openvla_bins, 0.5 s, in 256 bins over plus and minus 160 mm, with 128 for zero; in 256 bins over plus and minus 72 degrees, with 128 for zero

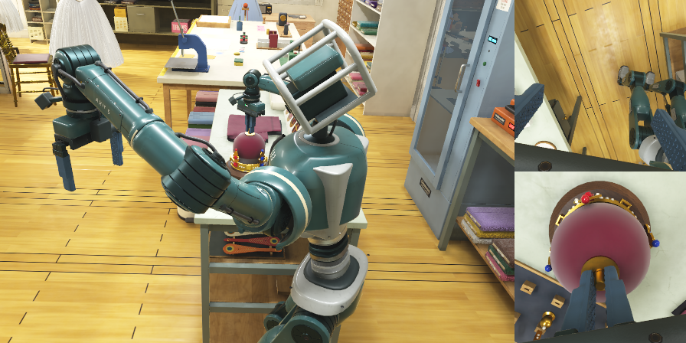R -29 -170 1703, -5 87 49, -71 -38 59, 11. L -317 -1 827, -5 87 48, 48 -40 78, 110. Base. Camera 870, 5 -88 -48

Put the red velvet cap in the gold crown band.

128 137 133 128 128 128 0 128 128 128 128 128 128 255 128 128 128
